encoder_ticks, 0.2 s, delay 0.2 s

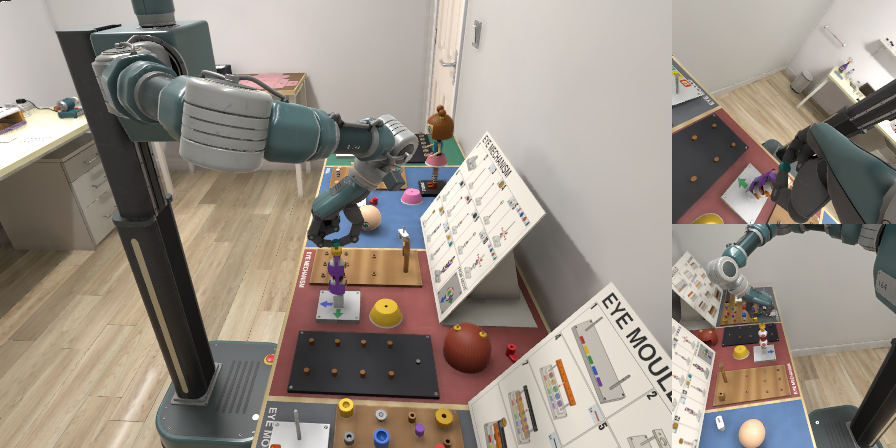R joints 93 48 -111 100 111 -100 -142, 406 -222 168, 0 -1 -100, -98 -21 0, 4, tips 18 34 106, 18 59 107, 6 45 63, -10 43 56, -22 42 51. Torso joints 753. Base. Camera 473 -872 615, -8 85 -52, 100 8 -4
3101,2598,786,3189,3311,905,438,4,18,34,106,18,59,107,6,45,63,-10,43,56,-22,42,51,753,0,0,2048

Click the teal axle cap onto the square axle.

3092,2566,783,3188,3319,931,460,0,19,37,104,19,55,105,6,44,64,-11,43,56,-22,42,51,751,0,0,2048
